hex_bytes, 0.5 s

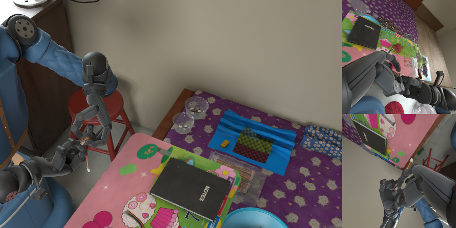R -214 788 647, 59 -38 71, 22 92 31, 0, tips 17 37 108, 25 54 109, 6 45 63, -14 43 56. L -210 785 645, -56 38 -74, -79 -52 32, 6, tips 17 -30 107, 25 -62 109, 6 -44 75, -13 -41 67. Camera 1254, 3 72 69, 100 -4 0

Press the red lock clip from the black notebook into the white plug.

800800800800800800FFF8008008008008008008008008008008008007D481A7FF83C7BD049F04800800800800800800800800800800800800
